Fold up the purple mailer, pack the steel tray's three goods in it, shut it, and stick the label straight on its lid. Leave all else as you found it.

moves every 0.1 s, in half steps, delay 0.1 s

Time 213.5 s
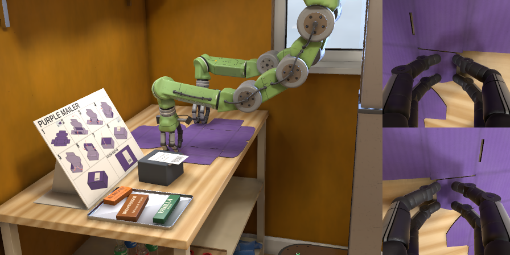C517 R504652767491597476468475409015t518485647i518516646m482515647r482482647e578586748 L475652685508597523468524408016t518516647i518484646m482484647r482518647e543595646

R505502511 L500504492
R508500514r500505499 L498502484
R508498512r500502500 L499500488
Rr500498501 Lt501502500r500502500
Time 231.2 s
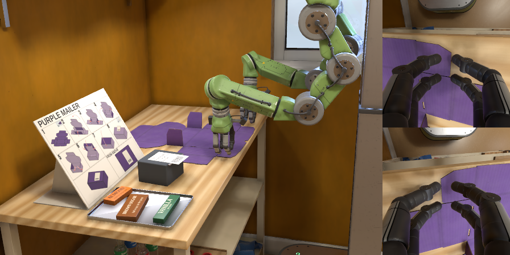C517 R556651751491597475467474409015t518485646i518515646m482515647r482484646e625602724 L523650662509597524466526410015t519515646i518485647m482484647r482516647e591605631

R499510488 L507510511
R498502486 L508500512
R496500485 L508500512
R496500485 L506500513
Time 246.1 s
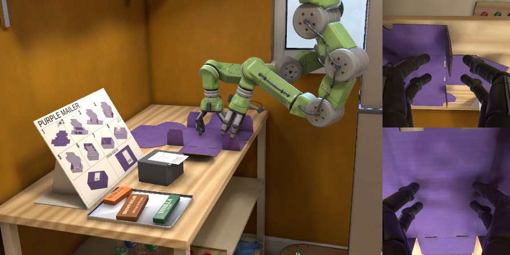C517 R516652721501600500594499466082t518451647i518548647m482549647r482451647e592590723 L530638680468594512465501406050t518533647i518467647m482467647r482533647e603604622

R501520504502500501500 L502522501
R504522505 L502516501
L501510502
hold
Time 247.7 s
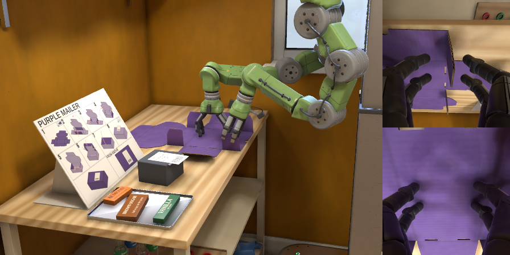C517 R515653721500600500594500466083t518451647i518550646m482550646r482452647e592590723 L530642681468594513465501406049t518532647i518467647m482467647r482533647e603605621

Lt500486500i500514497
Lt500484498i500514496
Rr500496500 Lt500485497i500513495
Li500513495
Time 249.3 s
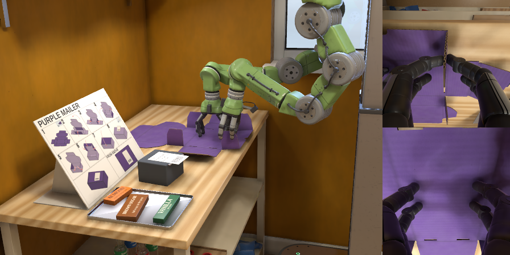C517 R516653721500600500594500466081t518451647i518548647m482547647r482450647e592590723 L527640682486599505466500406000t519505646i518491640m482467647r482533647e594603630

Ri500498501m500499501r500499500 L437498528483500455500
Rm500501501r500501500e508512498 L440504523490500470500e406442559
Ri500500501m500503501r500502500 L443512520496498485500e434464539
Rm500504501r500503500 L447522519499498496500t499498497e452488528
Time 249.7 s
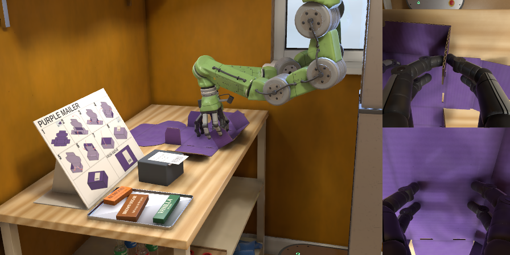C517 R515653722500600500594500466079t518451647i518546647m482544647r482447647e591590723 L515640686516599495465500406000t519505646i518491640m482467647r482533647e570590646

Ri500501501m500505501r500504500e510506499 L449532518t499497495
L457536516t499496493
Ri500501501m500506501r500505501 L468534513t499491493
Ri500501501m500506501r500505501 L481526507t499487494
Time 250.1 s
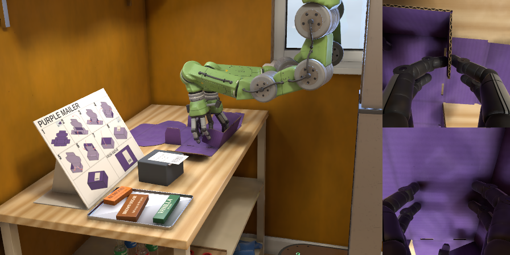C517 R514653722501600500594499466081t518451647i518548647m482546647r482448646e591589723 L505647690517598494466500406000t518510644i518496637m482467647r482533647e559589653

Ri500501501m500507501r500505501 L492514502
Rr500505501
Rm500507501 L499504498
Rm500508500r500506500
Lt500494497i500506498
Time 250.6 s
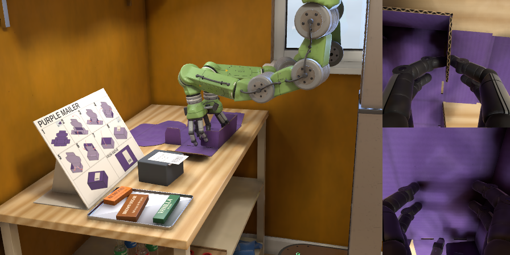C517 R514653722500600500594500466082t518451647i518549647m482546647r482449647e591589723 L504648691516598494466500406000t518508644i518495637m482467647r482533647e558590653

Ri500501500m500509500r500506500 Lt500499500i500501500
L493502504501500502500t500501500i500499500m500499500r500501500
Rm500509500 L474498511501502504500t500502500i500499500m500498500r500502500
Rm500510500 L450490522504504505500t500502500i500499500m500497500r500503500
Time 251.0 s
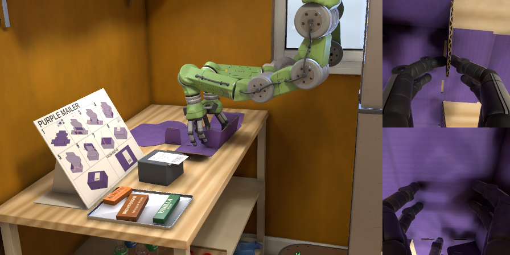C517 R514653722500600500594500466082t518451647i518549647m482547647r482452646e591590723 L501648692515599494465500406001t518510645i518493638m482467647r482534647e557589654

L432484531504504505500t500503500i500497501m500496500r500504500
Rm500510500r500503501 L423480536502504508500t500516501i500484505m500492500r500508500
Rm500511500 L421480536503504510500t500520502i500479507m500492500r500508500
L430480534505504509500i500481506m500495500r500505500
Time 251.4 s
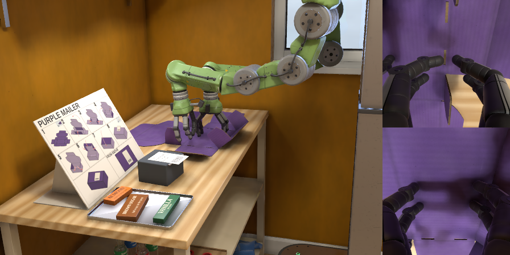C517 R514653722500600500594500466083t518451647i518550646m482548647r482452646e591590723 L487645698512599495463500407020t518520645i518485641m482461647r482540647e547584659

L445484526t500508501i500488504m500500499r500501500
Ri500500501m500511500r500502501 L465490516504502505500i500493502m500503500r500497500
L486494508t500502500m500504500r500496500
Rm500512500 Lm500504500r500495500
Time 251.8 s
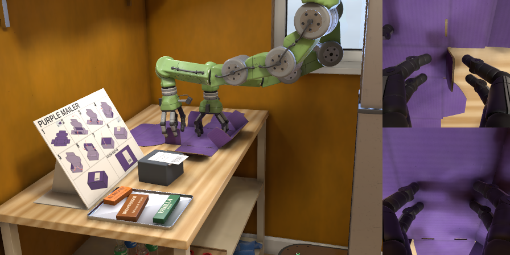C517 R514653722500600500594500466083t518451647i518550647m482548647r482452647e592590723 L476642703508600497461501408047t518532647i518469646m482460646r482541647e537576664

Ri500500501r500501500 L500498500m500505500r500495500
Rm500506499 Lm500505500r500495500
R510524499m500502499 Lm500510501r500490500
Rm500499500 Lm500511500r500489499
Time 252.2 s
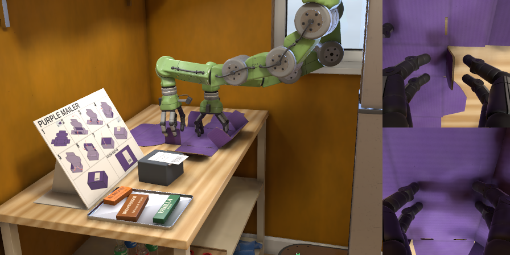C517 R514653722500600500594500466081t518451647i518548646m482558646r482451646e592590723 L476642703508600498461501408049t518533647i518468646m482467647r482534647e537576664

Rm500493500 Lm500514497r500486497
Rm500492501 Lm500514497r500486497
Ri500502501m500493500 Lm500514496r500486496
Rm500493501 Lm500513495r500487495
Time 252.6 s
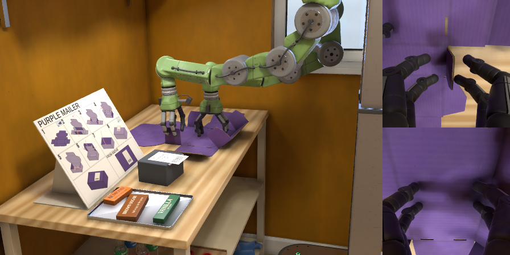C517 R514653722500600501594500466081t518451647i518548646m482554646r482451646e592590723 L476642703507600498461501408049t518533647i518468646m482481644r482519644e537576664

Lm500513495r500487495
Rm500493501 Lm500513494r500488495
Rr500503501 Lm500511495r500489495
Rm500492501 Lm500512493r500488493
Ri500503502m500491501
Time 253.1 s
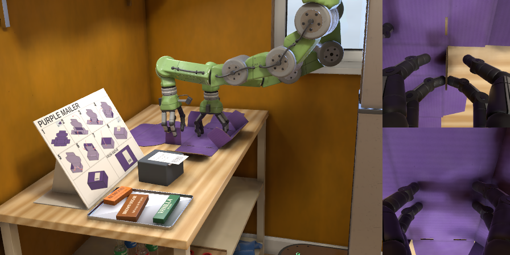C517 R515653722500600500594500466081t518451647i518548646m482552646r482450646e592590723 L476642703508600498461501408049t518533647i518468646m482494640r482508640e537576664

hold
Ri500504501m500491500
Rm500492500
Rm500493500
Ri500504501r500503501
Rm500496501
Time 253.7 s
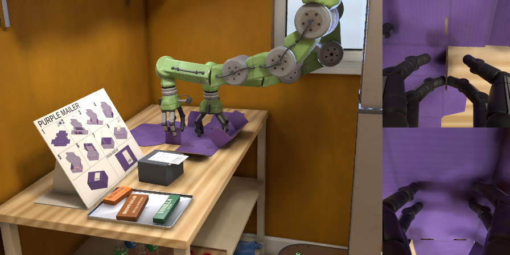C517 R514653722500600500594500466082t518451647i518548647m482547647r482451647e591590723 L476642703508600498461501408049t518533647i518468646m482494640r482508640e537576664

Ri500505501
Rm500497501
hold
L502498499
Rm500498501 L509496495503500510500
L519494493508500523500
Rm500498500 L530492488515500533500
Ri500505500 L541490483517500541500
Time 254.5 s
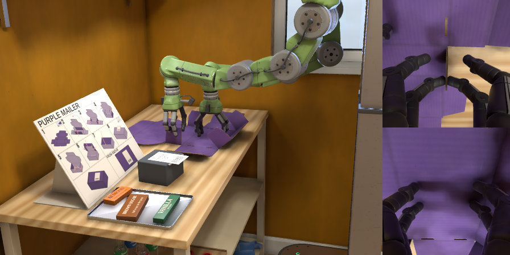C517 R514653722500600500594500466082t518451647i518549647m482548647r482452647e592590723 L478642702499600500461500408049t518533647i518468646m482494640r482508640e544582661

Rm500498500 L546492479513500532500
Rm500498500 L546496479507500519500
L545502481504500507500
R509524502500502500500i500504501m500498501r500500501 L545506483
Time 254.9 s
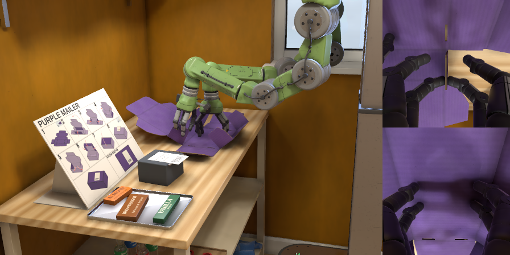C517 R514653721500600500594500467083t518451647i518550646m482549646r482453647e592590723 L487639698475596511461500408049t518533647i518468646m482494640r482508640e566597649

Ri500503501 L545514481
Rr500499500 L545520481
Rr500498500 L543528482
Ri500502501 L539534483
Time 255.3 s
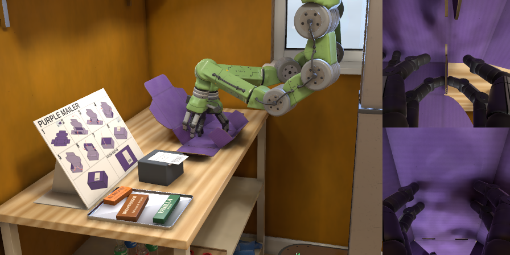C517 R514653722500600500594500467084t518451647i518550646m482549647r482453647e591590723 L496641694475596511461501408049t518533647i518468646m482494639r482508639e574601644

Rr500498501 L532534487
Ri500502501r500497501 L525532491
L515522494
Rr500497500
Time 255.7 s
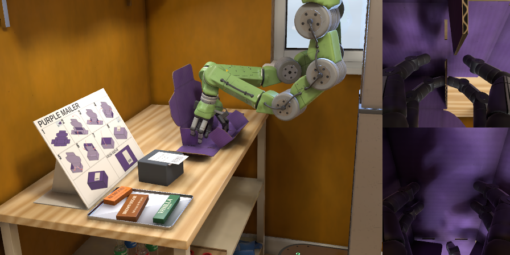C517 R514653722500600500594500467083t518451647i518550647m482549647r482453647e591590723 L502646692475596511461501408049t518533647i518468646m482494639r482507639e578603641

Ri500502501
Rr500496500
R511520501t500502500i500499500m500497500r500501500
R511498503504514505500t500508500i500493500m500492500r500507500 L501504502496500495500
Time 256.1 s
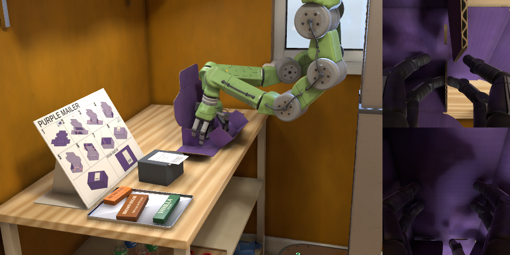C517 R515653721500600500594500467082t518451647i518549647m482548647r482452646e591590723 L502647692475596511461501408049t518533647i518468646m482494639r482507639e578603641

R512470507507532511500t500512500i500488500m500488500r500512500 L499502502496500493500
R510428508508556523500i500488500m500488500r500512500
R515402508507576531500t500509500i500488500m500488500r500512500 L502504499499500496500
R531402516502586537500t500510500i500489500m500494500r500510500
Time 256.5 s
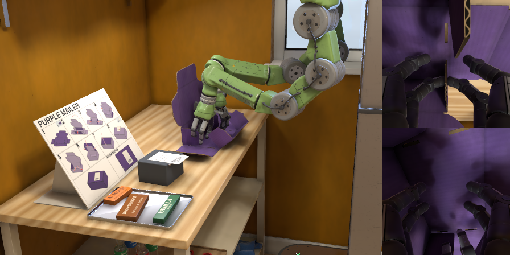C517 R517640724486599507573515434056t518464647i518536647m482535647r482465647e601591722 L501646692478597510461501408049t518533647i518468646m482494639r482507639e577602642

R549416528496588538500t500507499i500491499m500491499r500509499
R569442541490586540500t500501500i500499500m500498500r500501500
R585466551484584542500t500502500i500497500m500497500r500502500
R586500549479582543500t500512497i500484496m500486496r500515496
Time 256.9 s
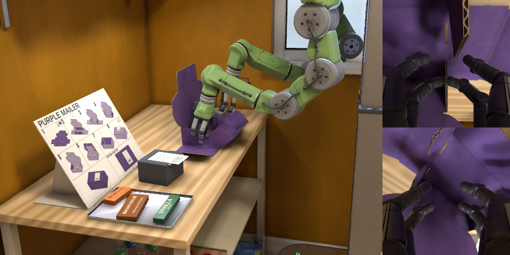C517 R530626732464592515513521403044t518470647i518530646m482529646r482471646e625596723 L501646692478597510461501408049t518533647i518468646m482494639r482507639e576602643

R574530542475578544500t500502500i500499500m500499500r500501500
R546548525479560537500i500503501
R519552507484540525500
R504534499492520515500
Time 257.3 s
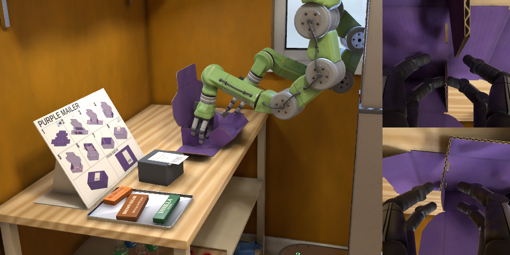C517 R540634738449583521465503406039t518472647i518527647m482527646r482473646e646602723 L502646692478597510461501408049t518533647i518468646m482494639r482507639e576602643

hold
R502502499
hold
Rt500507500i500493500
Rt500514500i500489498
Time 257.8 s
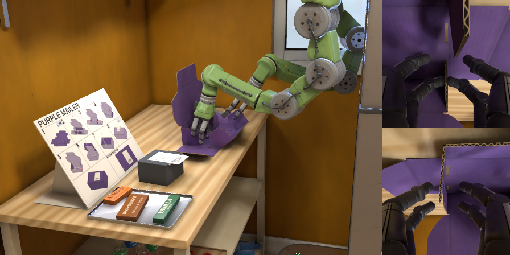C517 R540636738447582522463501407040t518472647i518528647m482528646r482472646e648602723 L501646692478597510461501408049t518533647i518468646m482494639r482507639e576602643

Rt500514500i500486496
Rt500515498i500486495
Rt500512498i500487495
Ri500487494
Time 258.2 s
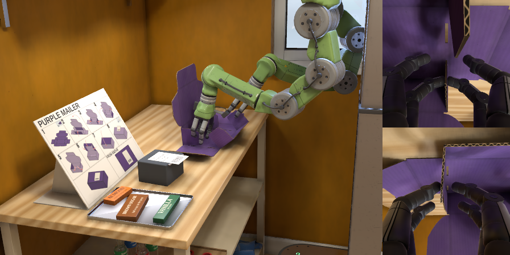C517 R540636738447582522463501407006t518490646i518512643m482528646r482472646e648602723 L501646692478597510461501408049t518533647i518468646m482494639r482507638e576602643

Ri500487493
Rt500506498i500488493
Rt500508497i500488493
Rt500511495i500488493
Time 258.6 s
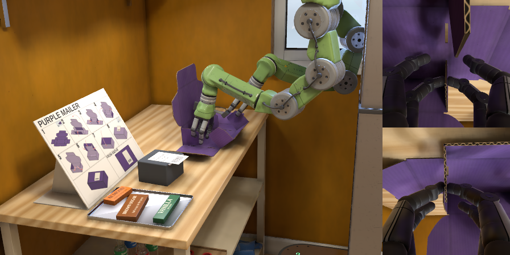C517 R540636738447582522463501407000t518493646i518507640m482528646r482472646e648602723 L501646692478597510461501408049t518533647i518468646m482494639r482507638e576602643

Rt500512494
Rt500513494
Rt500514494
hold
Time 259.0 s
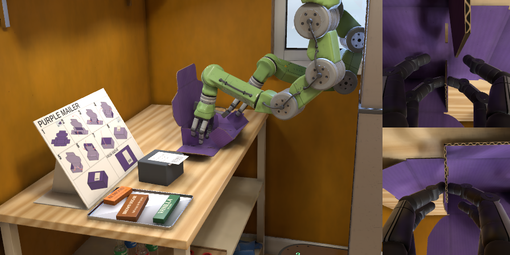C517 R540636738447582522463501407000t518495646i518508641m482528646r482472646e648602723 L501646692478597510461501408049t518533647i518468646m482494639r482507638e576602643

hold
hold
R499498496
hold
hold
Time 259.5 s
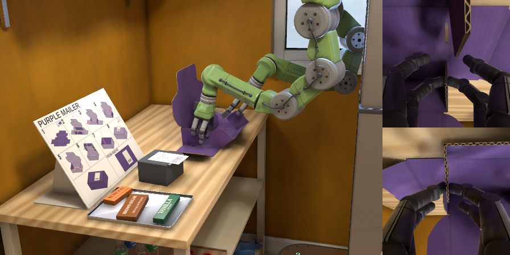C517 R539636738447582522463501407000t518495646i518509641m482528646r482472646e647602723 L501646692478597510461501408049t518533647i518468646m482494639r482507638e576602643

hold
R485502506495500489500 L498508499
R466508513489500476500 L494508500
R450514520484500465500 L488508501498498501500
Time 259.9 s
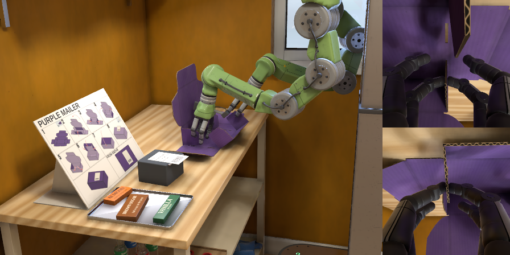C517 R538636739449584521463501407000t518495646i518509641m482528646r482472646e644603722 L501646692478597510461501408049t518533647i518468646m482494639r482507638e576602643

R438522525482500457500 L483508505
R435528526480498451500 L479508508499498498500
R440530525481498453500 L481508505
R451526520485498461500 L487506504499498498500
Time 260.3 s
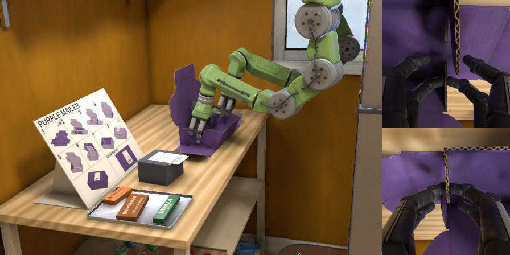C517 R525641743482598508464500407000t519496645i518509641m482528646r482472646e607598727 L498646693478597510462501408049t518533647i518468646m482494639r482507638e573601645

R466520513488500470500 L492506502
R483510507494500485500 L496506501
hold
hold
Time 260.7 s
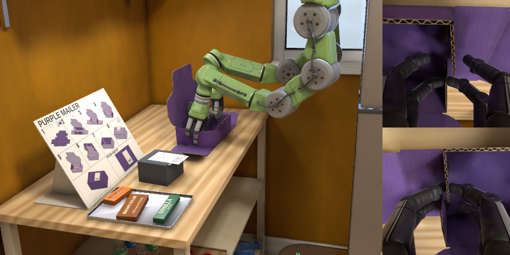C517 R519644746501600500464500407000t519496645i518509641m482528646r482472646e594593730 L496646694478597510463501407049t518533647i518468646m482494639r482507638e572601645

hold
hold
Lt500490500i500509500
Lt500486501
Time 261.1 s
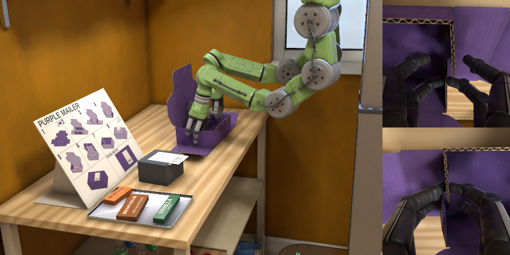C517 R519644746500600500465500407000t519496645i518509641m482528646r482472646e594593730 L496646694478597510463501407049t518533647i518468647m482494639r482507638e572601645

Lt500486501i500514497
Lt500485499i500514496
Lt500484497i500514495
Li500513495
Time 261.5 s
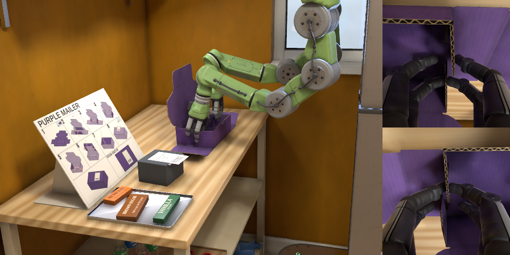C517 R519644746500600500465500407000t519496645i518509641m482528646r482472646e594593730 L496646694477597510463501407014t518514647i518484644m482494639r482507638e572601645

Li500513494
Li500512494
hold
hold
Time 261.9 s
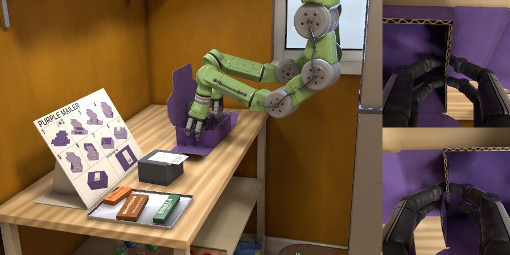C517 R519644746500600500465500407000t519496645i518509641m482528646r482472646e594593730 L496646694477597510463501407000t518507646i518492640m482494639r482507638e572601645

Lt501494498i500512493
Rt500500499i500493497 Lt501491497
R502502499t499500500i500499500 Lt501488495
R502500499t500499500i500501500m500501500r500499500 Lt500486494
R502496499i500502501m500502500r500498500 Lt500485493
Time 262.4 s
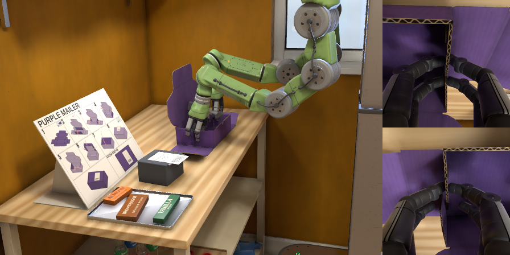C517 R519644746500600500465500407000t519494646i518509640m482528646r482472646e594593730 L496646694477597510463500407000t519507646i518493640m482494639r482507638e572601645

R502482499t500499499i500502500m500503500r500497500 Lt500485492
R502460499500502500500t500498499i500503500m500504500r500496500e496476501 L502508499e496502501
R510442506498502501500t500486500i500512503m500509500r500491500e496482501 Le498494501
R524432520494502502500t500478501i500518504m500511500r500489500
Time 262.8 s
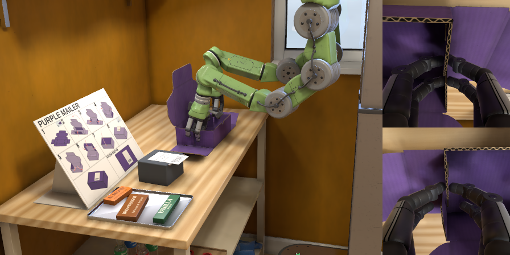C517 R520638746500600500464500407005t519492645i518513641m482531646r482469646e594590730 L496646694478597510463500407000t519504645i518491640m482494639r482507638e572601645

R544446538488502503500i500515504m500507500r500493500
R563472555483500505500m500502500r500498500 L502508499
R572496567479500506500m500498500r500502500
R573508571479500508500i500501501m500496500r500503500
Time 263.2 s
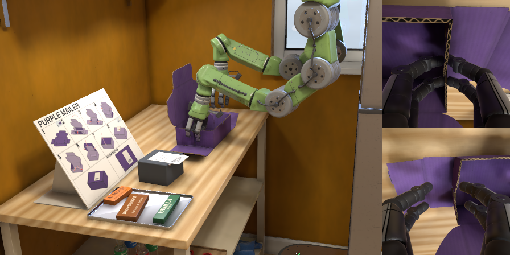C517 R530629755496599490463490408042t519471646i518529646m482539646r482461646e602589734 L496646694477597510462500407000t519504645i518491640m482494639r482507638e572600645

R565524569483500507500m500496500r500504500
R550546567487500504500m500495500r500505500
R532554557490500503500m500495500r500505500
R520546544496500501500m500495500r500505500
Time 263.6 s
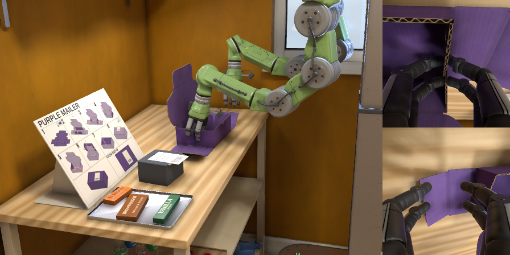C517 R542636770491597478464476410043t519470646i518530646m482534647r482466646e607592739 L496646694477597510462500407000t519504645i518491640m482494639r482507638e572600645

R514530527498500501500
R507512511
hold
hold
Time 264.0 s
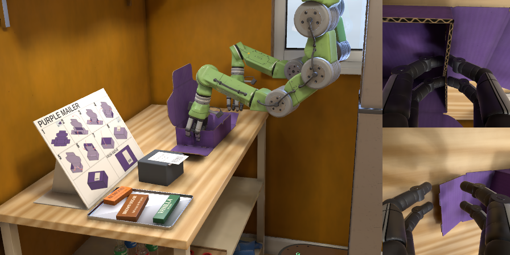C517 R544642775491596475464474410043t519470646i518530646m482531647r482469646e607593740 L496646694477597509462500407000t519504645i518491640m482494639r482507638e572600645

hold
hold
R499520496
R498540492
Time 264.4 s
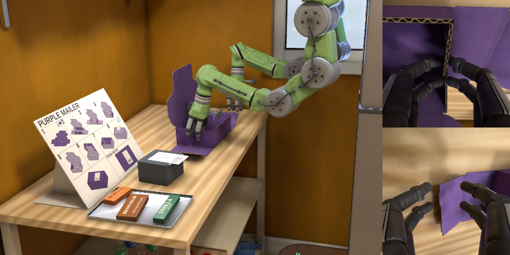C517 R544642775491597476464474410043t519470646i518530646m482531647r482469646e607594740 L496646694477597510462500407000t519504645i518491640m482494639r482507638e572600645

R497544490
R494536487
R491522475
R487508462
